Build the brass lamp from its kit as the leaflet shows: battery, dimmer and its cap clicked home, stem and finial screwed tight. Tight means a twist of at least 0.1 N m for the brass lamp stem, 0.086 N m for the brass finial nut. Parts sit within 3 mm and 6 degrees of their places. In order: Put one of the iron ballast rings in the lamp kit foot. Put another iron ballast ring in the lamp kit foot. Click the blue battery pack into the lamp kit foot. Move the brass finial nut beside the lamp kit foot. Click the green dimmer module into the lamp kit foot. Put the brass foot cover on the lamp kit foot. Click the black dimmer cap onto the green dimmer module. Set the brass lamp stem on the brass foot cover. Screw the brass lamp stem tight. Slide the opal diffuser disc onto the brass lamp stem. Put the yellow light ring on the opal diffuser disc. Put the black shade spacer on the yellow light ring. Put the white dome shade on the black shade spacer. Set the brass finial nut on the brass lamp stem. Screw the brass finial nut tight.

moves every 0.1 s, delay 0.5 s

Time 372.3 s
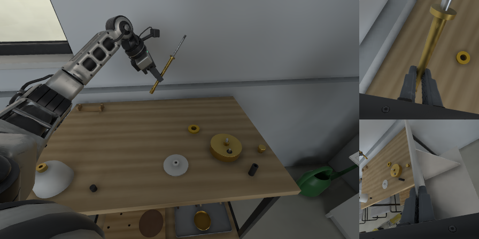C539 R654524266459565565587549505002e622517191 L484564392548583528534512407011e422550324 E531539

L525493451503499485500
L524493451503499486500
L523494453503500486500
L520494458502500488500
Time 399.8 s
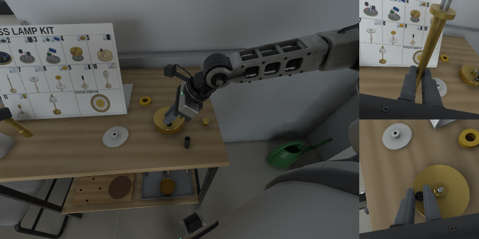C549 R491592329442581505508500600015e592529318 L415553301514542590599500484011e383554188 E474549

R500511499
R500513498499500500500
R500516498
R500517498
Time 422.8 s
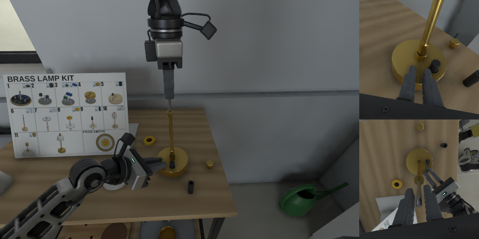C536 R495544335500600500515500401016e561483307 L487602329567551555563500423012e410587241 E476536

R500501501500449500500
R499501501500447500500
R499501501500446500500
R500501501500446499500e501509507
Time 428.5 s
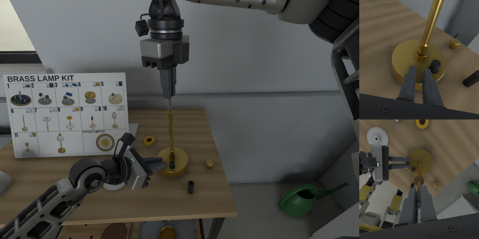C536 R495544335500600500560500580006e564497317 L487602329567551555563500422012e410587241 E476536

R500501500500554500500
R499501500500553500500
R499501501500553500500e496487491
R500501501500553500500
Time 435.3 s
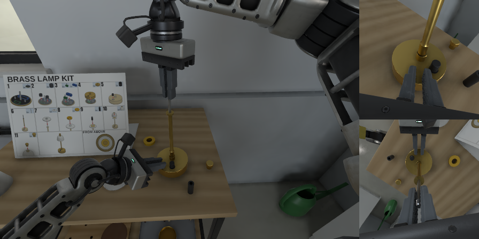C536 R495545335500600500426500567007e563505321 L487602329567551555563500422012e410587241 E476536

R500501501500553500500
R500501501500554500500e500489494
R500501501500554500500
R499501501500554500500
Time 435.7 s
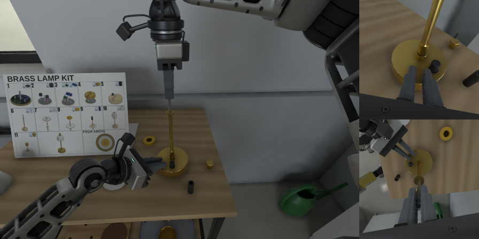C536 R495544335500600500505500600007e564500318 L487601329567551555563500422012e410587241 E476536

R499501501500553500500
R499501501500553500500e499489493
R500501501500553500500
R500501501500554500500
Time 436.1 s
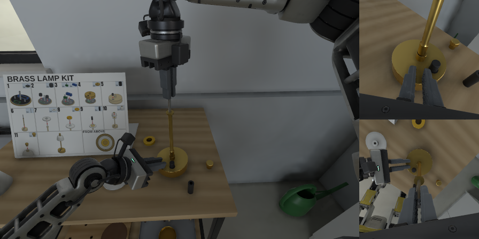C536 R495544335500600500567500574007e564498317 L487601329567551555563500423012e410587241 E476536

R500501501500554500500
R500501501500554500500e497488492
R499501501500553500500
R500501501500553500500
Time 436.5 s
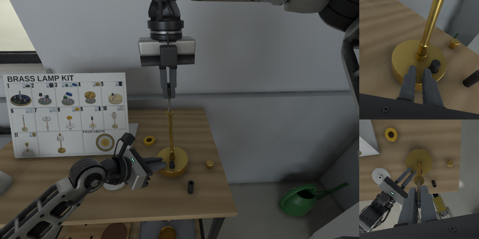C536 R495544335500600500600500496007e563492314 L487601329567551555563500423012e410587241 E476536

R500501501500554500500
R500501501500542500500
R500501501500521500500
hold
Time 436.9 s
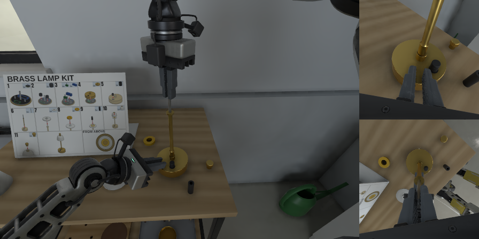C536 R495545335500600500567500426007e562488311 L487602329567551555563500422012e410587241 E476536

hold
R500501501500500500510
R500501501500500500507
hold
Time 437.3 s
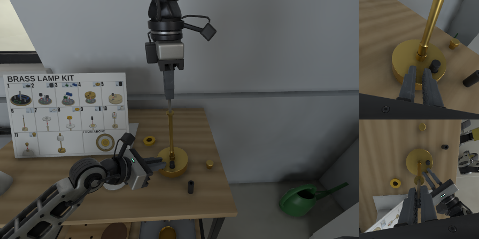C536 R495545335500600500516500401007e561485308 L487602329567551555563500422012e410587241 E476536

hold
R500500500500496500500
R500500500500478500500e500502502
R499500501500458500500
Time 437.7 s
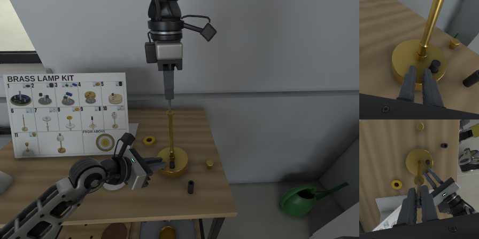C536 R495545335500600500516500401013e561485308 L487601329567551555563500423012e410587241 E476536

R499501501499448500500
R500501501500446500500
R500501501500446500500
R500500501500446500500
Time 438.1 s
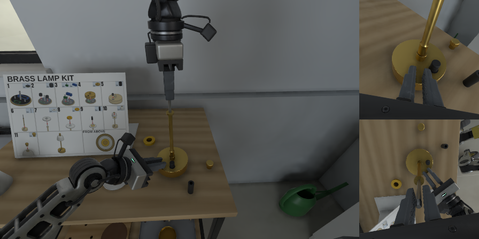C536 R495545335500600500521500402014e561485308 L487602329567551555563500423012e410587241 E476536

R500500501500446500500e502509506
R500501501500446500500
R500501501500446500500
R500501501500446500500
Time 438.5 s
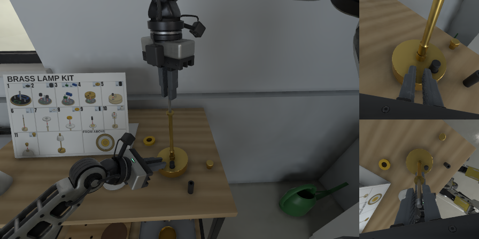C536 R495545335500600500582500443014e563489311 L487602329567551555563500423012e410587241 E476536

R500500501500446500500e501508505
R500501500500446500500
R500501501500447500500
R500501501500447500500
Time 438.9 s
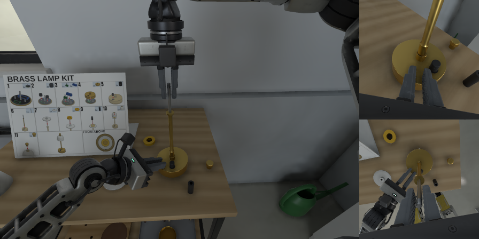C536 R495545335500600500596500528014e564495315 L487602329567551555563500423012e410587241 E476536

R500500501500446500500e499506503
R500500501500446500500
R500501501500446500500
R500501501500446500500
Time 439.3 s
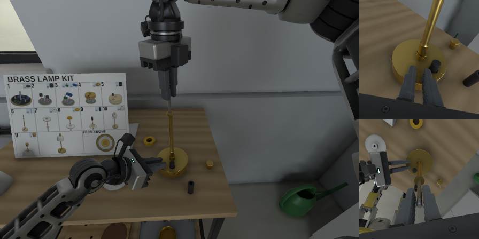C536 R495545335500600500556500583014e564498317 L487602329567551555563500423012e410587241 E476536

R499501500499446500500
R499500501500446499500e498506503
R500501501500446500500
R500501501500446500500
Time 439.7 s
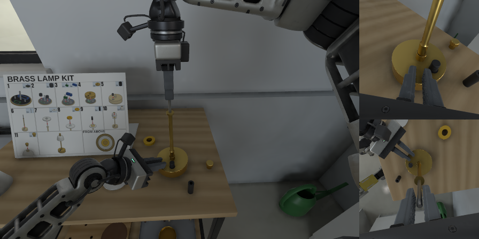C536 R495544335500600500481500598014e564501319 L487602329567551555563500423012e410587241 E476536

R500501501500446500500
R499500501500446500500e498505502
R500500501500446500500
R500501500500450500500
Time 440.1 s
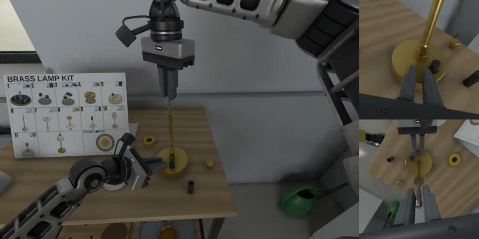C536 R495545335500600500412500547014e564505321 L487602329567551555563500423012e410587241 E476536

R500501501500468500500
hold
R500501501500498499500
hold
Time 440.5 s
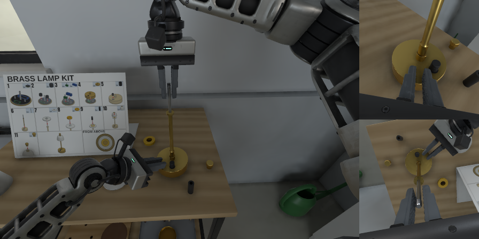C536 R495544335500600500405500470014e563508322 L487601329567551555563500422012e410587241 E476536

hold
R500500501500500500486
hold
hold
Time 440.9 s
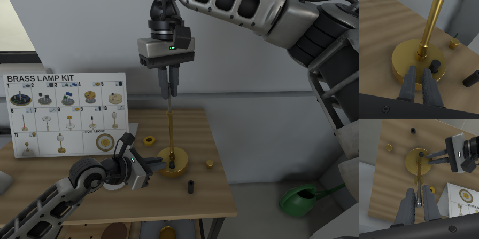C536 R495544335500600500417500444014e563510323 L487601329567551555563500423012e410587241 E476536

hold
R499500501500504500500
R499500501500522500500
R500500501500542500500e502492497
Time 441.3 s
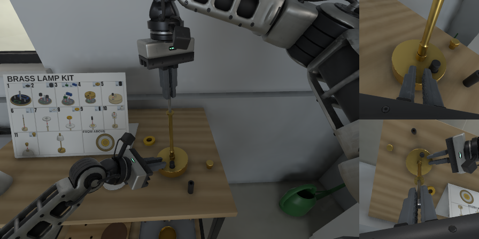C536 R495545335500600500417500444007e563510323 L487601329567551555563500423012e410587241 E476536

R500500501500552500500
R500500500500554500500
R500500501500554500500
R500500501500554500500e501491496
R499500501500554500500
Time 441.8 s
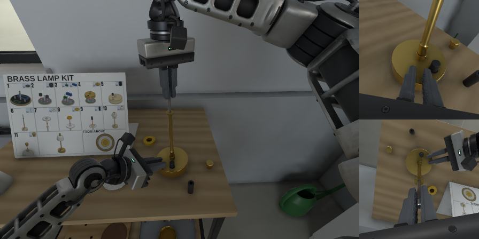C536 R495545335500600500407500463007e563508322 L487601329567551555563500423012e410587241 E476536

R499500501500554500500
R500500501500554500500
R500500500500554500500e501490495
R500500500500554500500
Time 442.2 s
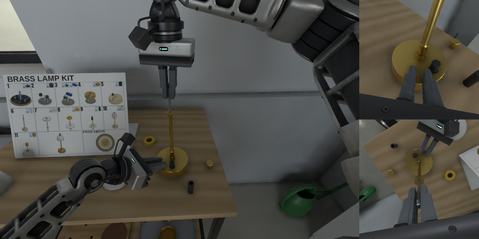C536 R495545335500600500408500540007e563506321 L487602329567551555563500423012e410587241 E476536

R500500501500554500500
R499500501500554500500
R499500501500554500500e500490495
R500500501500554500500
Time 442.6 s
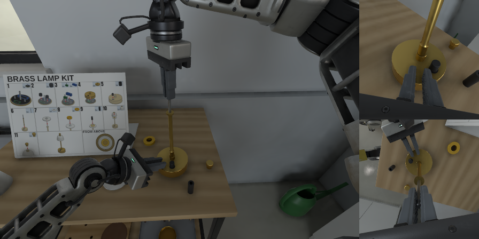C536 R495545335500600500455500589007e564503320 L487601329567551555563500423012e410587241 E476536

R500501500500554500500
R500500500500554500500
R500500501500554500500e498488493
R499501501500554500500
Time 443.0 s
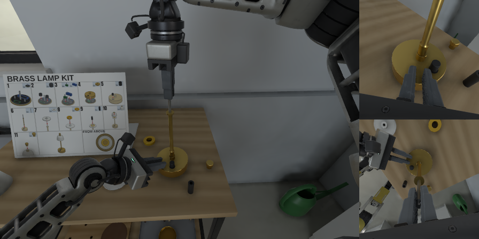C536 R495545335500600500541500591007e564498317 L487601329567551555563500422012e410587241 E476536

R499501500500554500500
R500501501500554500500
R500501501500554500500e498488492
R500501501500554500500
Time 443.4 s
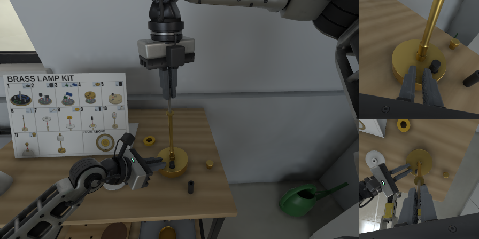C536 R495545335500600500594500535007e564495315 L487602329567551555563500423012e410587241 E476536

R500501500500554500500
R500501501500555500500
R500501501499551500500
R500501501499532500500
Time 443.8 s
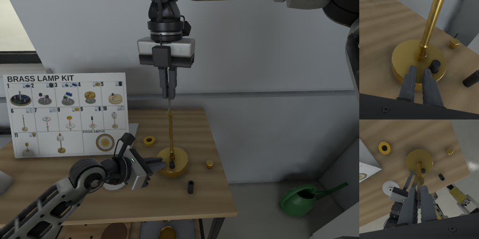C536 R495545335500600500594500467007e563491313 L487602329567551555563500423012e410587241 E476536

R500501501500512500500
hold
hold
R500501501500500500525
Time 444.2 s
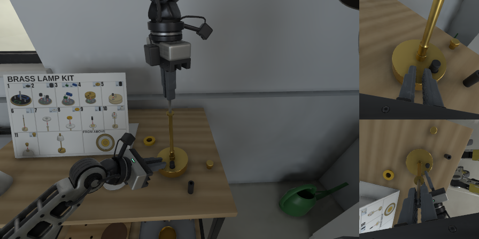C536 R495545335500600500543500410007e562486310 L487602329567551555563500422012e410587241 E476536

hold
hold
hold
R500500500500497500500
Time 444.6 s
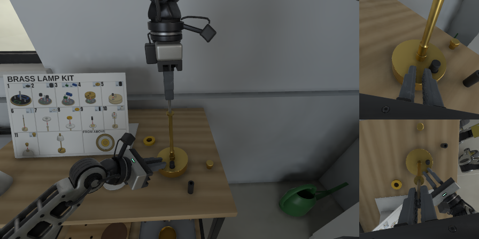C536 R495545335500600500516500401007e561485309 L487602329567551555563500423012e410587241 E476536

R500500500500480500500e500502501
R500500501500462500500
R500500502500453500500
R500501501500451500500
R500501501500451500500
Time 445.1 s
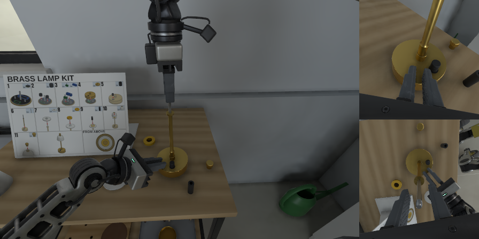C536 R495545335500600500516500401032e561485309 L487602329567551555563500423012e410587241 E476536

R500501501500451500500
R500500501500451500500e501508506
R500501501500451500500
R499501500500451500500
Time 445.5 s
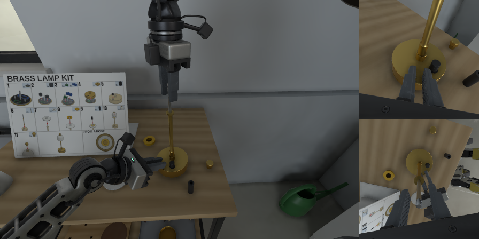C536 R495545335500600500565500424032e563489311 L487601329567551555563500423012e410587241 E476536

R500501501500451499500
R500500501500451499500
R500500501499451500500e500507504
R500501501499450500500
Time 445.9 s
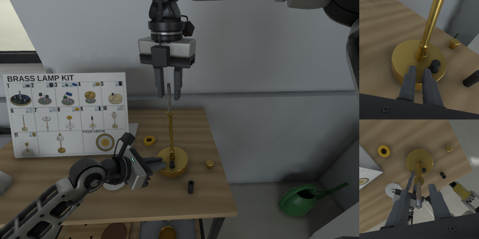C536 R495545335500600500597500477032e563492313 L487601329567551555563500423012e410587241 E476536

R500501501500450500500
R500501501500451500500
R500502501500455502500
R498508501502471509500e516510502
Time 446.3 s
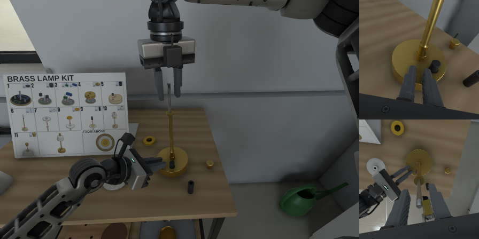C536 R495545335501600500584500554032e564497317 L487601329567551555563500423012e410587241 E476536

R497515501503489517500
R497519501502498522500
R497520501501500524500
R497519501502500524500
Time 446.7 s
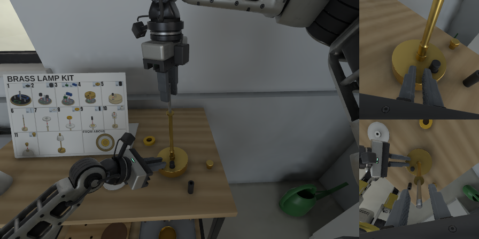C536 R495545335500600500527500596032e564501319 L487601329567551555563500423012e410587241 E476536

R497518500502500523500
R498514500502500519500
R498511501501501515500
R499506501500501509500
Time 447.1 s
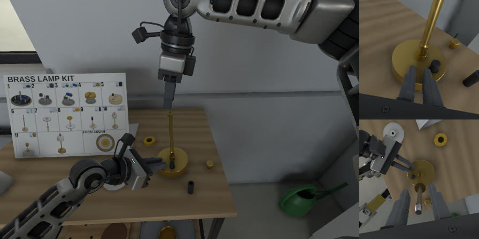C536 R494551336480598502510500600032e574507318 L487602329567551555563500422012e410587241 E476536

R500503501500500503500
hold
hold
hold
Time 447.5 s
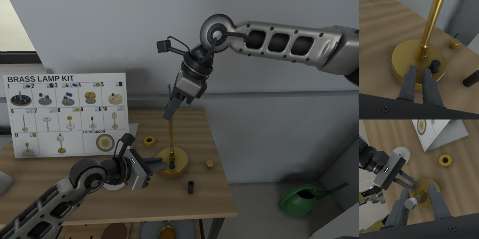C536 R493558335450586505509500600032e590518315 L487602329567551555563500422012e410587241 E476536

R500500501500500500493
hold
hold
R500501500500500500493
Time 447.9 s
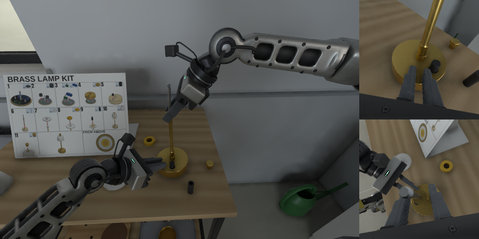C536 R492559335443582506510500600032e593521313 L487602329567551555563500422012e410587241 E476536

hold
R500501500499500500493
hold
hold
